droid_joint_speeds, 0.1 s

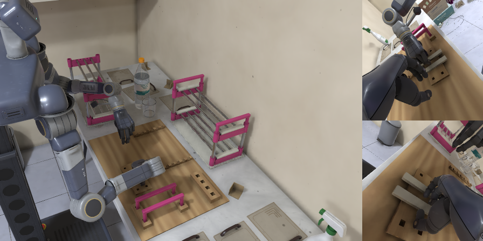R joints 76 33 -94 84 76 -75 -86, 374 -156 762, 0 11 -99, -1 99 11, 17, tips 17 25 106, 17 69 108, 6 44 74, -10 40 66, -21 39 59. L joints 49 41 -88 101 71 -67 -45, 373 10 872, 1 -10 -99, -1 99 -10, 27, tips 15 -26 125, 24 -68 125, 7 -68 126, -10 -41 66, -21 -39 60. Torso joints 611. Base. Camera -9 -1087 1868, 43 67 -61, 87 -49 6

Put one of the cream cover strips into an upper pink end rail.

[0.00, 0.00, 0.00, 0.00, 0.00, 0.00, 0.00, 0.83, 0.000, 0.000, 0.000, 0.000, 0.000, 0.000, 0.000, 0.000, 0.000, 0.000, 0.000, 0.000, 0.000, 0.000, 0.000, 0.00, 0.00, 0.00, 0.00, 0.00, 0.00, 0.00, 0.71, 0.000, 0.000, 0.000, 0.000, -0.020, 0.010, 0.000, 0.010, -0.010, 0.000, 0.000, 0.000, 0.000, 0.000, 0.000, 0.000, 0.000, 0.000, 0.00]
